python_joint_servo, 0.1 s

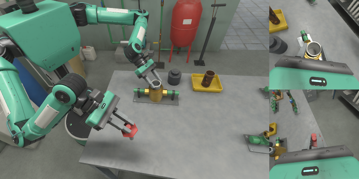R joints 55 20 -29 96 -150 85 20, 774 -163 269, 75 20 -64, 25 -97 0, 17. L joints 76 43 -85 109 -145 67 69, 693 164 135, 73 -8 -68, -11 -99 0, 50. Torso joints 656. Base. Camera 937 -292 673, -44 50 -75, 81 58 -9
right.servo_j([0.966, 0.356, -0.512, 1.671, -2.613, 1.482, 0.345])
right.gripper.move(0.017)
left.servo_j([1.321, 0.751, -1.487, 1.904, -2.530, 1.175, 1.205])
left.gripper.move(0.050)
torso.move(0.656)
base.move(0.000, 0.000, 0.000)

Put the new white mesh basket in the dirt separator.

right.gripper.move(0.009)
left.servo_j([1.314, 0.751, -1.488, 1.904, -2.537, 1.172, 1.208])
left.gripper.move(0.076)
